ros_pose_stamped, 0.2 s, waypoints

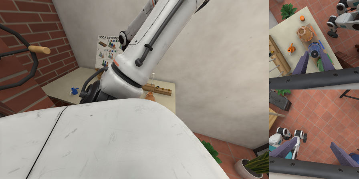R 264 -352 298, 0 0 -100, 0 -100 0, 128. L 169 512 205, 10 -13 -99, -79 -62 0, 41. Base. Head 79 38. Camera 86 85 532, 15 77 -62, 98 -19 0
right_pose: {position: {x: 0.2642, y: -0.3516, z: 0.2980}, orientation: {x: -1.000, y: 0.000, z: 0.000, w: 0.000}}
right_gripper: {position: 0.1280}
left_pose: {position: {x: 0.1693, y: 0.5122, z: 0.2050}, orientation: {x: 0.895, y: -0.437, z: 0.076, w: 0.035}}
left_gripper: {position: 0.0411}
base: {forward: 0.0000, left: 0.0000, turn_left: 0.000}
head: {pan: 1.380, tilt: 0.669}

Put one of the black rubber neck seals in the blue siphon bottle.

right_pose: {position: {x: 0.2641, y: -0.3519, z: 0.2981}, orientation: {x: -1.000, y: 0.000, z: 0.000, w: 0.000}}
left_pose: {position: {x: 0.1648, y: 0.5180, z: 0.2308}, orientation: {x: 0.913, y: -0.399, z: 0.084, w: 0.035}}
left_gripper: {position: 0.0501}
base: {forward: 0.0003, left: 0.0000, turn_left: 0.000}
